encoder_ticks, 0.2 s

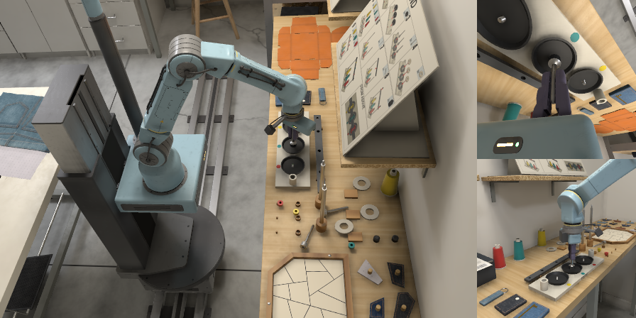R joints 4 22 12 106 -22 62 -60, 524 41 74, 0 0 -100, -81 59 0, 7. Torso joints 405. Base. Camera 535 -960 1169, -13 63 -77, 99 8 -10
2090,2296,2179,3249,1794,2757,1361,7,405,0,0,2048

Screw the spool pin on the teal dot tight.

2038,2295,2112,3247,1826,2758,1637,0,405,0,0,2048
